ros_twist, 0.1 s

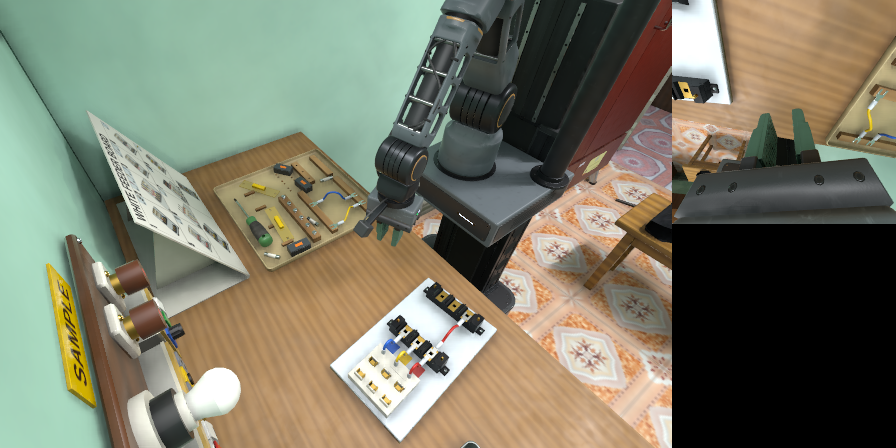R 394 85 908, 0 0 -100, 40 -92 0, 22. Base. Camera 796 447 1484, -41 -56 -72, -81 58 0

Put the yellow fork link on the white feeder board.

twist: {linear: {x: -0.025, y: -0.228, z: -0.017}, angular: {x: 0.03, y: 0.00, z: 0.33}}
gripper: {position: 0.022}
cmd_vel: {linear: {x: 0.000, y: 0.000}, angular: {z: 0.00}}
